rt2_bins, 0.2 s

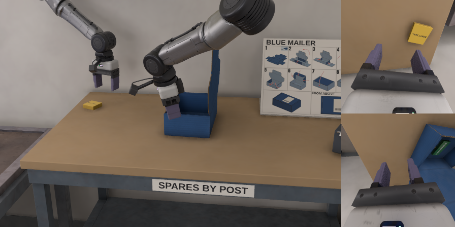R -133 -125 139, 27 -9 -96, 80 58 16, 44. L 113 289 96, 0 0 -100, 6 100 0, 71. Base. Camera -1282 -699 622, 83 42 -36, 45 -89 -1

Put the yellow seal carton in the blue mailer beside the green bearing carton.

0 128 128 128 128 128 128 136 134 161 121 128 128 123 62 128 128 128
